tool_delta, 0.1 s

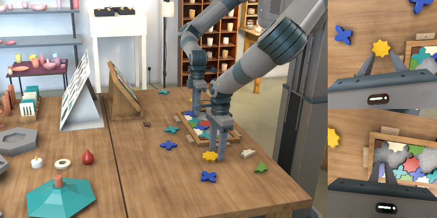R 155 648 1480, 0 100 1, 23 1 -97, 19. L 205 662 1127, 0 100 0, -31 0 95, 61. Base. Camera 683, 0 40 92, 100 -1 0

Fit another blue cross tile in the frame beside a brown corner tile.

R500500506500500500481 L500500504500500500500 B500500500
